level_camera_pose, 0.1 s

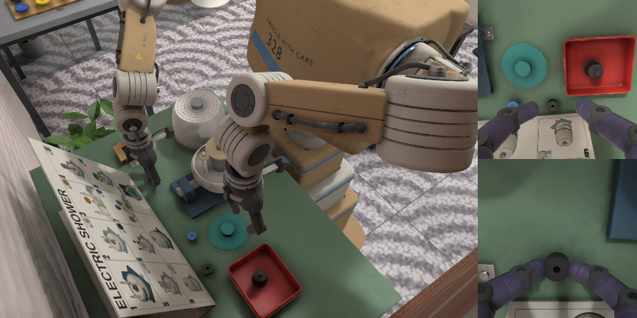R -231 812 548, 0 100 0, 55 0 -83, 18, tips 0 -18 145, 0 16 145. L 8 645 337, 0 100 0, 55 0 -83, 33, tips 0 25 146, 0 -25 146. Base. Camera 831, 0 80 60, 100 0 0
R442703387500600500555500417018t500500500i500500500 L502661334500600500555500417033t500500500i500500500 B500500500

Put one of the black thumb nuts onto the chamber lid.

R442696387500600500555500417003t500511496i500484494
